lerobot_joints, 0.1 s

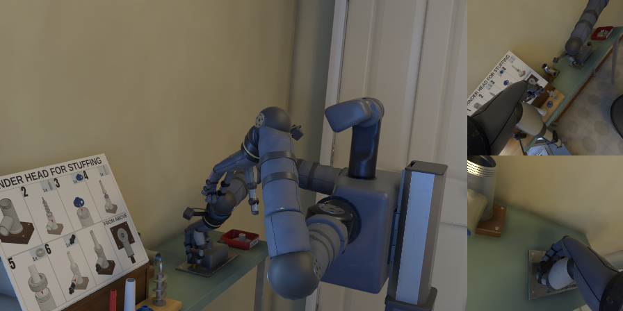R joints 97 0 -100 96 -115 100 -57, 495 62 43, 0 0 -100, 88 -48 0, 14, tips 14 26 124, 16 67 125, 6 43 69, -10 40 61, -21 39 55. L joints 98 97 -31 127 123 -105 24, 250 350 316, 0 0 -100, -94 34 0, 96, tips 15 12 123, 21 -106 124, 4 -106 125, -13 -107 122, -28 -104 102. Torso joints 617. Base. Camera -262 1520 669, 40 -90 -19, -91 -42 7
{"right_j1.pos": 96.7, "right_j2.pos": 0.5, "right_j3.pos": -100.0, "right_j4.pos": 95.7, "right_j5.pos": -115.2, "right_j6.pos": 100.0, "right_j7.pos": -57.2, "right_grip.pos": 14, "right_thumb_x.pos": 14.0, "right_thumb_y.pos": 26.1, "right_thumb_z.pos": 123.9, "right_index_x.pos": 15.7, "right_index_y.pos": 66.5, "right_index_z.pos": 124.9, "right_middle_x.pos": 6.1, "right_middle_y.pos": 43.1, "right_middle_z.pos": 68.7, "right_ring_x.pos": -9.6, "right_ring_y.pos": 39.9, "right_ring_z.pos": 61.2, "right_little_x.pos": -21.3, "right_little_y.pos": 39.4, "right_little_z.pos": 55.3, "left_j1.pos": 97.9, "left_j2.pos": 97.1, "left_j3.pos": -30.6, "left_j4.pos": 127.3, "left_j5.pos": 123.3, "left_j6.pos": -105.4, "left_j7.pos": 24.0, "left_grip.pos": 100, "left_thumb_x.pos": 15.1, "left_thumb_y.pos": 12.0, "left_thumb_z.pos": 123.1, "left_index_x.pos": 21.1, "left_index_y.pos": -105.7, "left_index_z.pos": 124.2, "left_middle_x.pos": 4.0, "left_middle_y.pos": -106.2, "left_middle_z.pos": 125.3, "left_ring_x.pos": -12.5, "left_ring_y.pos": -106.9, "left_ring_z.pos": 121.5, "left_little_x.pos": -28.1, "left_little_y.pos": -104.4, "left_little_z.pos": 102.2, "t1.pos": 617.0, "forward.pos": 0.0, "left.pos": 0.0, "turn_left.pos": 0.0}

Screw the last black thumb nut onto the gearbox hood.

{"right_j1.pos": 97.4, "right_j2.pos": 9.4, "right_j3.pos": -101.0, "right_j4.pos": 105.4, "right_j5.pos": -122.3, "right_j6.pos": 83.9, "right_j7.pos": -79.3, "right_grip.pos": 13, "right_thumb_x.pos": 14.0, "right_thumb_y.pos": 27.1, "right_thumb_z.pos": 123.7, "right_index_x.pos": 15.7, "right_index_y.pos": 66.1, "right_index_z.pos": 124.8, "right_middle_x.pos": 6.1, "right_middle_y.pos": 43.2, "right_middle_z.pos": 68.4, "right_ring_x.pos": -9.7, "right_ring_y.pos": 40.0, "right_ring_z.pos": 60.6, "right_little_x.pos": -20.3, "right_little_y.pos": 39.3, "right_little_z.pos": 54.6, "left_j1.pos": 97.9, "left_j2.pos": 97.4, "left_j3.pos": -30.8, "left_j4.pos": 127.6, "left_j5.pos": 123.3, "left_j6.pos": -105.0, "left_j7.pos": 23.8, "left_grip.pos": 100, "left_thumb_x.pos": 15.1, "left_thumb_y.pos": 12.0, "left_thumb_z.pos": 123.1, "left_index_x.pos": 21.1, "left_index_y.pos": -105.7, "left_index_z.pos": 124.2, "left_middle_x.pos": 4.0, "left_middle_y.pos": -106.2, "left_middle_z.pos": 125.3, "left_ring_x.pos": -12.5, "left_ring_y.pos": -106.9, "left_ring_z.pos": 121.5, "left_little_x.pos": -28.1, "left_little_y.pos": -104.4, "left_little_z.pos": 102.2, "t1.pos": 619.0, "forward.pos": 0.0, "left.pos": 0.0, "turn_left.pos": 0.0}
